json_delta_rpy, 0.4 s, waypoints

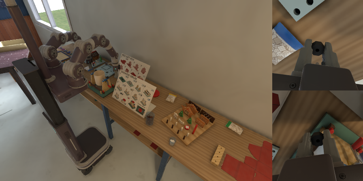R 515 -66 164, 0 1 -100, -69 -73 0, 22. L 494 386 80, 0 0 -100, -69 -73 0, 22. Base. Camera -260 -1007 993, 57 49 -65, 66 -76 0

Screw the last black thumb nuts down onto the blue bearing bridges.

{"right": {"position": {"x": -9.9, "y": 2.6, "z": 41.9}, "rotation": {"roll": -0.4, "pitch": 0.7, "yaw": 6.0}, "grip": 0.00}, "left": {"position": {"x": 0.1, "y": 0.1, "z": 0.5}, "rotation": {"roll": -0.1, "pitch": 0.0, "yaw": 0.1}, "grip": 0.00}}
